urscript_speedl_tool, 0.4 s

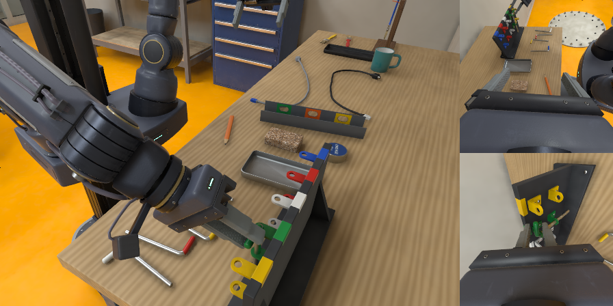R 31 350 260, 76 64 -8, -59 74 33, 24. L 76 220 840, -24 58 -78, -91 15 39, 110. Camera 1378, 1 62 79, 100 -2 0

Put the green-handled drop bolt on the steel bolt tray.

speedl(in_tool([0.000, -0.001, 0.009, 0.00, 0.00, 0.00]), a=5) # right
rq_move(254) # right
speedl(in_tool([0.000, 0.000, 0.000, 0.00, 0.00, 0.00]), a=5) # left
rq_move(0) # left
